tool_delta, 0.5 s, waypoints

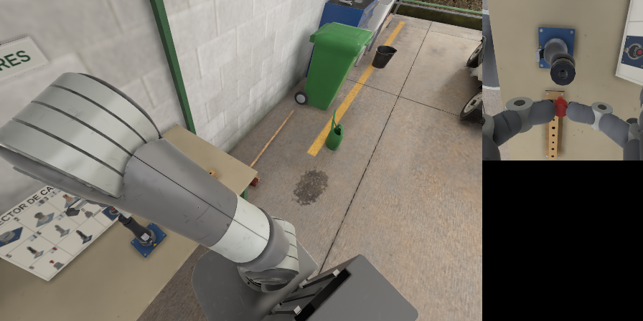R -417 670 300, 1 100 0, -80 0 60, 10, tips 0 -19 157, 30 101 174, 0 14 159, -30 94 176. Base. Camera 943, 0 80 60, 100 0 0

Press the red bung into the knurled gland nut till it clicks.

R522501516500501500490t500510494i500506495m500483490r500500500 B500500500
